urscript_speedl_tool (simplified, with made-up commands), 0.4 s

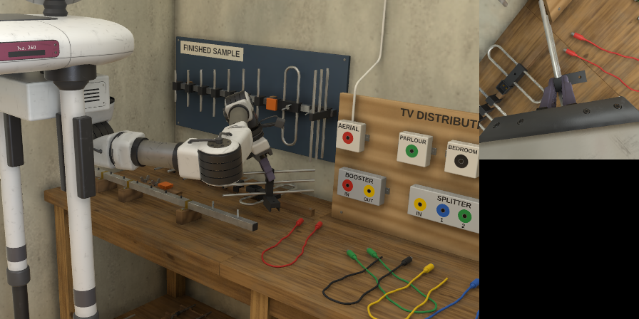R 99 527 1706, 41 91 11, 26 0 -97, 11. Base. Camera 665, 1 27 96, 100 -3 0

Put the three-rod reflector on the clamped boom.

speedl(in_tool([-0.022, 0.097, -0.063, -0.65, 0.00, 1.37]), a=5)
rq_move(255)
set_base([0.000, 0.000, 0.000])
